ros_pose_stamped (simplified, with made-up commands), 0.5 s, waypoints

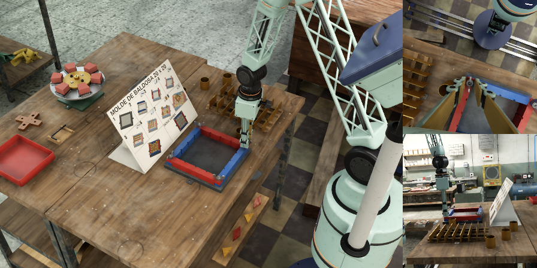R 528 -106 79, 0 0 -100, -21 98 0, 29. Base. Camera -54 1171 1403, 39 -62 -68, -85 -53 0
pose: {position: {x: 0.5283, y: -0.1059, z: 0.0791}, orientation: {x: 0.104, y: -0.995, z: 0.001, w: 0.000}}
gripper: {position: 0.0288}
base: {forward: 0.0000, left: 0.0000, turn_left: 0.000}

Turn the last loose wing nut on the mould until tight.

pose: {position: {x: 0.5296, y: -0.1116, z: 0.0995}, orientation: {x: 0.104, y: -0.995, z: 0.000, w: 0.000}}
gripper: {position: 0.0339}
base: {forward: 0.0000, left: -0.0001, turn_left: 0.000}
